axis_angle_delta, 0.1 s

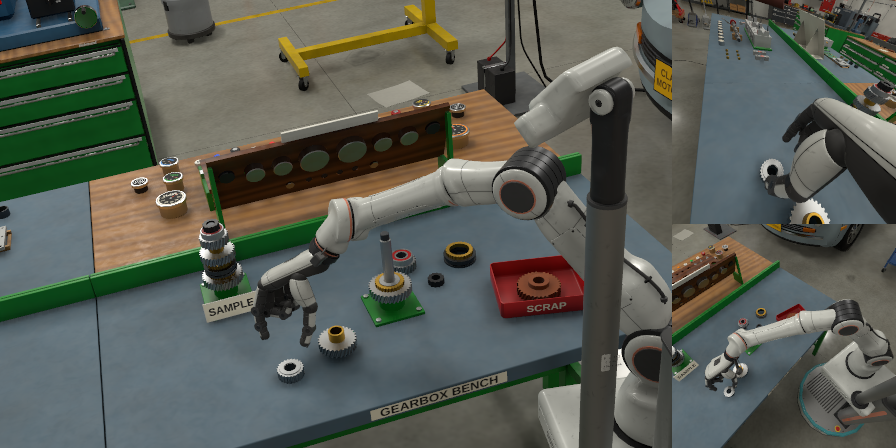R 400 661 108, -30 15 -94, 46 89 -1, 47, tips 22 19 177, 21 113 178, 9 62 106, -14 57 94, -30 55 85. Base. Camera -1033 524 1249, 85 0 -53, -8 -99 -12

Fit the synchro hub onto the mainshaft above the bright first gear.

position: -0.1 0.3 -3.5; rotation: 0.38 -0.10 0.92 1.1; gripper: 4.7; thumb: 0.0 -0.1 0.0; index: 0.0 0.0 0.0; middle: 0.0 0.0 0.0; ring: 0.0 0.1 0.0; little: 0.0 0.0 0.0
base: 0.0 0.0 0.0
